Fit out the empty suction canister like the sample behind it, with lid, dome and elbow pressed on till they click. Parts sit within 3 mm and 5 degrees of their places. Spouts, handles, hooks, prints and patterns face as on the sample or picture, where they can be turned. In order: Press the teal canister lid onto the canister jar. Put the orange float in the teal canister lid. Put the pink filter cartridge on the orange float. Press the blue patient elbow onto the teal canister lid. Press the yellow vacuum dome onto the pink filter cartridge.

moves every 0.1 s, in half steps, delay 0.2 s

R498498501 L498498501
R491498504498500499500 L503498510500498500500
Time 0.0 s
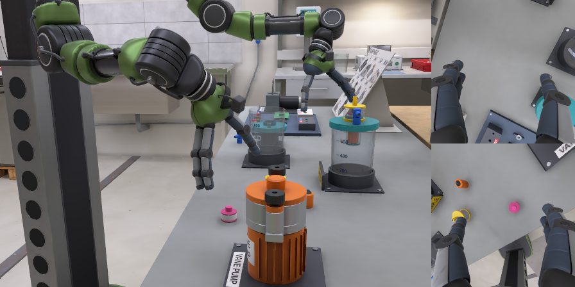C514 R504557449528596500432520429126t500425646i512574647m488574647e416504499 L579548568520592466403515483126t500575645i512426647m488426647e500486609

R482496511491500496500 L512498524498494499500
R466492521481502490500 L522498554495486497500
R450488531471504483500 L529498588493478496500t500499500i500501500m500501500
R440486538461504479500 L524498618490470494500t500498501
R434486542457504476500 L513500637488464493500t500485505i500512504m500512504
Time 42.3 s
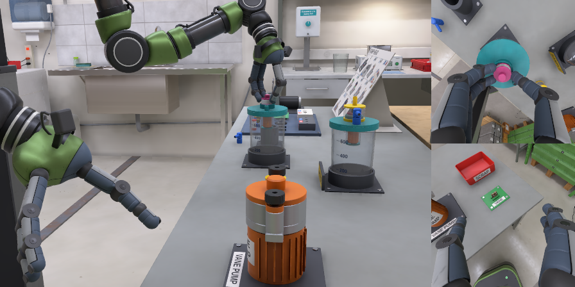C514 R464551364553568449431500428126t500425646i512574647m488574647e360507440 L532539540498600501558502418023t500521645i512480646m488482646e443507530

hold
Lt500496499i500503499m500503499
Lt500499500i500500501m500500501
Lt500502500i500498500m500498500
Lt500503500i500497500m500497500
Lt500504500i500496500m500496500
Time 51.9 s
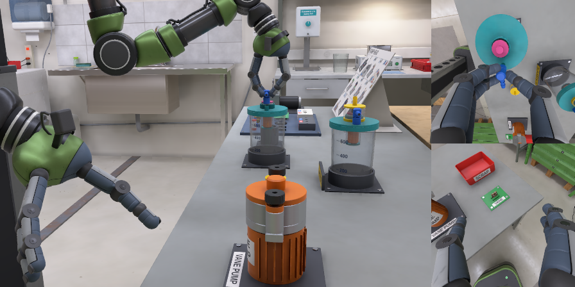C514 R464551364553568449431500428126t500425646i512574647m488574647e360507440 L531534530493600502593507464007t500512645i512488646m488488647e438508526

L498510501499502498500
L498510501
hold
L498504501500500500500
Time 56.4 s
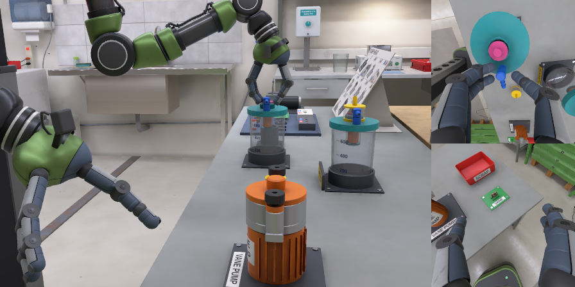C514 R464551364553568449431500428126t500425646i512574647m488574647e360507440 L531538530494600502592507462028t500523646i512478647m488478647e437509526

L488446445509538479500t500508500i500492500m500492500
L481464412512550474500t500516500i500484500m500484500
L475484389513560470500
L471492373516566465500
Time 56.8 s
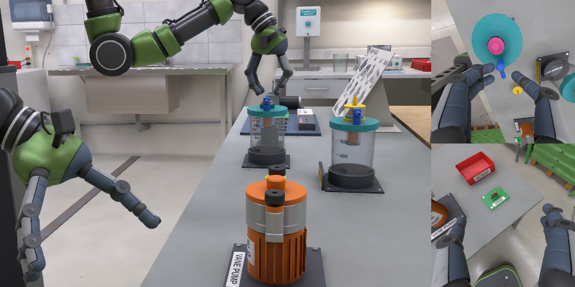C514 R464551364553568449431500428126t500425646i512574647m488574647e360507440 L531531526503600507586501449034t500526646i512475647m488475647e434509525

L472506375515570463500
L472530383515572461500
L476560399515572461500
L478586415515574461500
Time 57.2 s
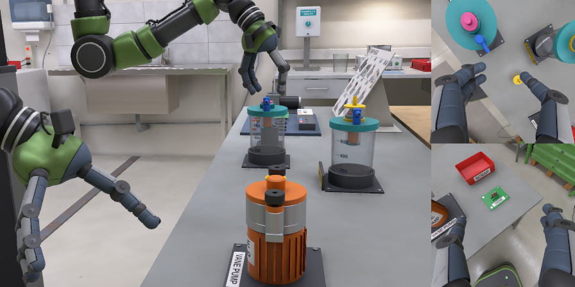C514 R463551364553568449431500428126t500425646i512574647m488574647e360507440 L527530507523597511563493423059t500539646i512462647m488463647e422510524

L481604428517574461500
L482616439517574461500
L483622444515572461500
L485624450513566464500
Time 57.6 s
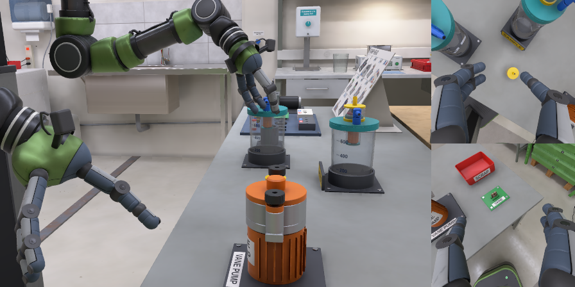C514 R463551364553568449431500428126t500425646i512574647m488574647e360507440 L525540495543590507532492406060t500539646i512462647m488462647e413509526

L488610460511556470500
L490586470509542477500
L493556481507526486500
L497530490504514491500
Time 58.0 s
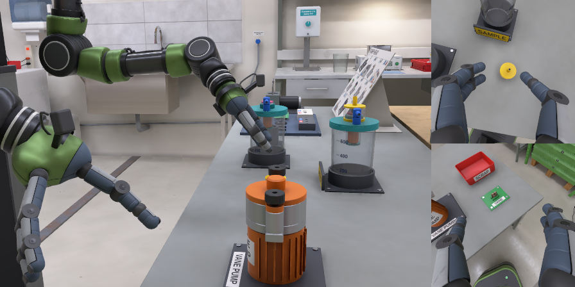C514 R463551364553568449431500428126t500425646i512574647m488574647e360507440 L524558487559580495495497400060t500539646i512462647m488462647e408508528

hold
hold
L498500501
hold
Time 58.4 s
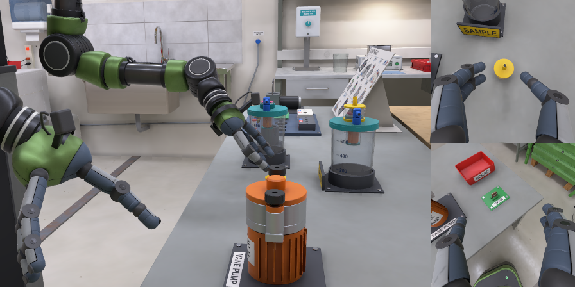C514 R464551364553568449431500428126t500425646i512574647m488574647e360507440 L523565484564576490484501401060t500539646i512462647m488462647e408508528

hold
L500504500
L504512499
L512528497498500501500
L520540497
L522546496
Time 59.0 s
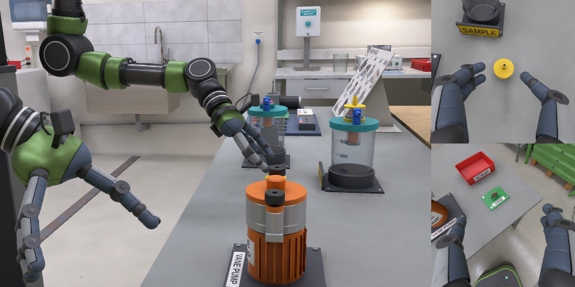C514 R463551364553568449431500428126t500425646i512574647m488574647e360507440 L524567484564576490484501401060t500539646i512462647m488462647e409509528

L520544497t500498500i500503500m500503500
L516536498t500494499i500504500m500504500
L512526499501500502500t500498500i500503500m500502500
Lt500492498i500506499m500506499
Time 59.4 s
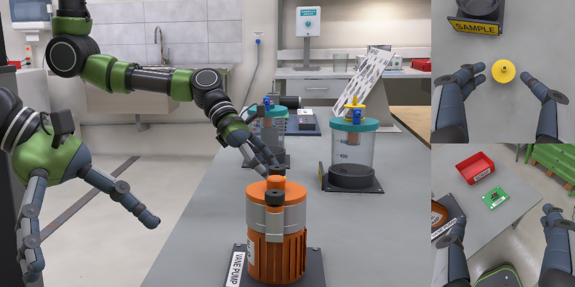C514 R463551364553568449431500428126t500425646i512574647m488574647e360507440 L527572483564576489484500401059t500539646i512462647m488462647e413509527

L502506499t500501500i500500501m500500499
Li500499500m500499500
Lt500497501i500503501m500503501
Li500505500
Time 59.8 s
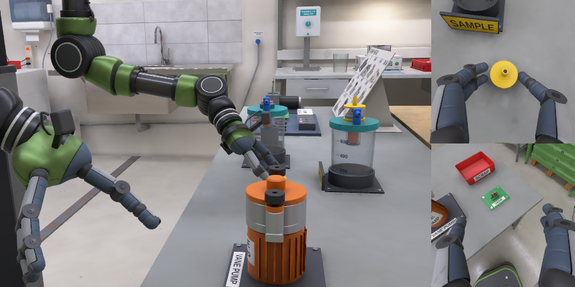C514 R464551364553568449431500428126t500425646i512574647m488574647e360507440 L528576483563577489484500401050t500533645i512466647m488467646e415509526

Lm500505500
Lt500495500i500506500m500505500
Lt500495500i500506500m500506500
Lt500499500i500501500
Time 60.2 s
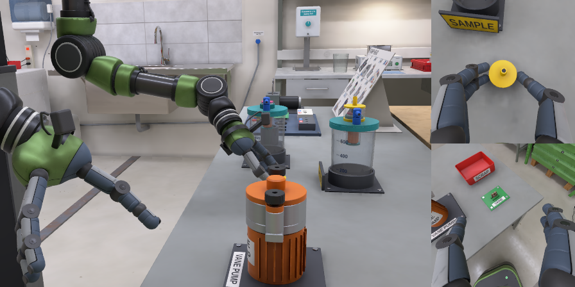C514 R464551364553568449431500428126t500425646i512574647m488574647e360507440 L528576483563577489484500401044t500530646i512470647m488469647e415509526

Lt500495499i500504499m500503499
Lt500486496i500510497m500509497
Lt500478492i500516495m500515495
Lt500478492i500517495m500516495
Lt500478492i500518494m500517495
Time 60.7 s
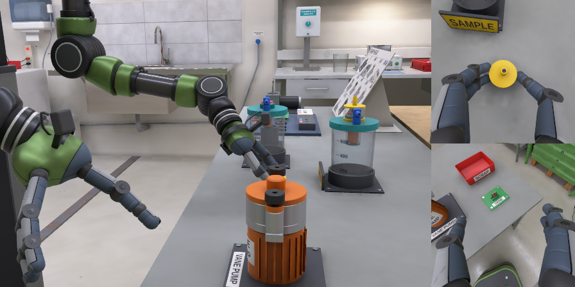C514 R463551364553568449431500428126t500425646i512574647m488574647e360507440 L528576483563577489484500401039t500528645i512472647m488472647e415509526

Lt500479493m500518495
Lt500480493
hold
hold
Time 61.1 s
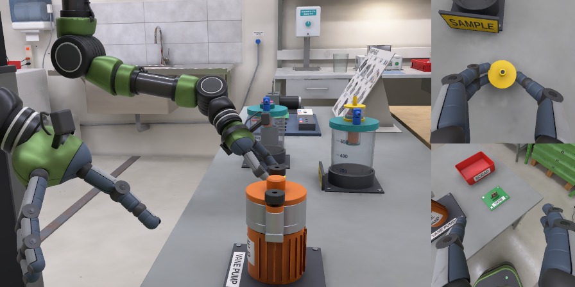C514 R463551364553568449431500428126t500425646i512574647m488574647e360507440 L528576483563577489484500401038t500527645i512472647m488472646e415509526

hold
hold
L501500502
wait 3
L498486501
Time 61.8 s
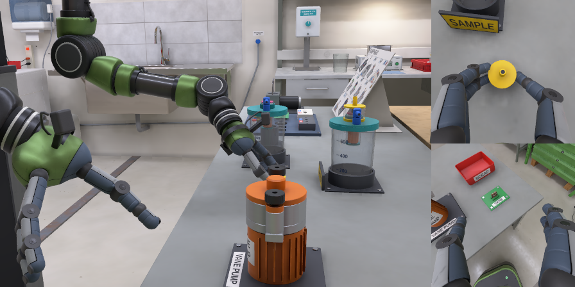C514 R463551364553568449431500428126t500425646i512574647m488574647e360507440 L528576483563577489484500401038t500527645i512472646m488472646e415509526

L498468501
L503444503
L513426511
L543420530
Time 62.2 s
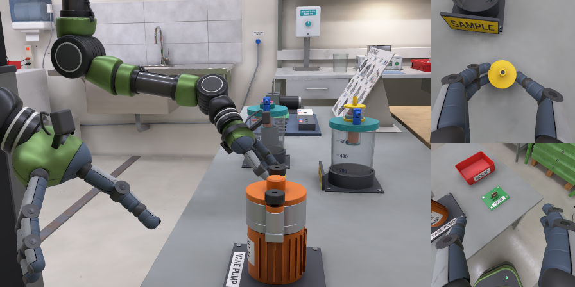C514 R464551364553568449431500428126t500425646i512574647m488574647e360507440 L528574483563577489484500401038t500527645i512472646m488472646e415509526

L573422549
L583424573
L575420590
L554416604500498500500
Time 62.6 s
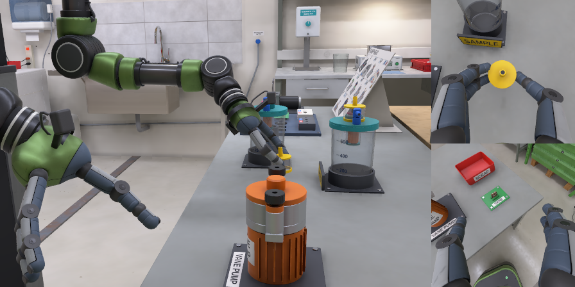C514 R463551364553568449431500428126t500425646i512574647m488574647e360507440 L535562487563577489484500401038t500527645i512472646m488472646e420510525

L533414611500494500500
L518416609500482500500
L508420601500468500500
L501426591501456502500
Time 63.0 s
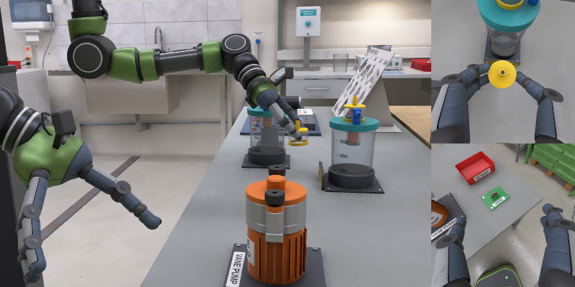C514 R464551364553568449431500428126t500425646i512574647m488574647e360507440 L544552500563577489484499401038t500527645i512472646m488472646e425510524

L496434582501452502500
L490438575501450502500
L486442572501450502500
L479444570501448502500
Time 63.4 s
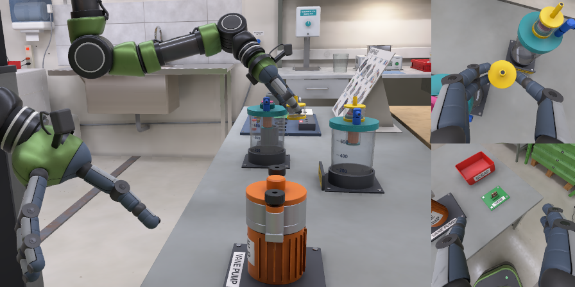C514 R463551364553568449431500428126t500425646i512574647m488574647e360507440 L545540515563578501503499400038t500527645i512472646m488472646e424510524

L471446570501448502500
L459448566501448502500
L448454563501450502500
L441464561501452502500
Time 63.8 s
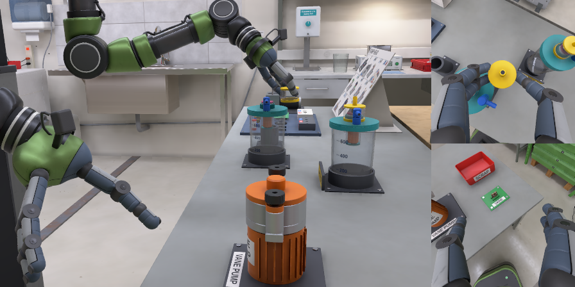C514 R464551364553568449431500428126t500425646i512574647m488574647e360507440 L542532527559578518529499404038t500527645i512472646m488472646e421510524

L440480557501456502500
L455508541501462502500
L473534524501470502500
L489544507500478500500
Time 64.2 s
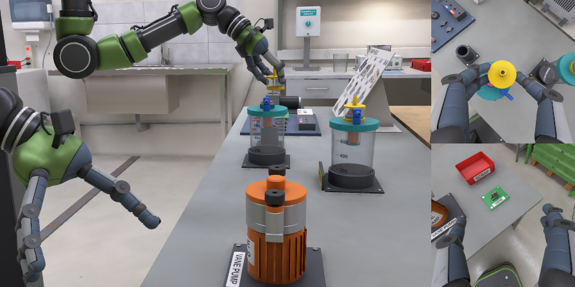C514 R464551364553568449431500428126t500425646i512574647m488574647e360507440 L533526538551579533555500416038t500527645i512472646m488472646e413509523

L496542501500486500500
L498528499500492500500
L498514501
hold
